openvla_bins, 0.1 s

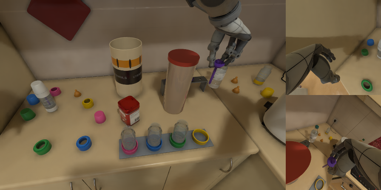R 247 -109 451, 0 73 68, 95 -21 23, 35, tips 14 24 134, 26 75 135, 7 76 135, -11 46 62. L -472 39 348, 0 74 67, 99 9 -9, 56, tips 13 -15 134, 25 -86 136, 7 -87 135, -11 -44 71. Base. Head -8 42. Camera 545, 0 -74 -67

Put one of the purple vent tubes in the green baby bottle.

116 139 120 129 140 139 50 128 128 128 128 128 128 128 128 128 128 128 128 128 128 128 128 128 128 137 128 128 128 128 128 128 128 128 128 128 128 128 128 128 128 128 128
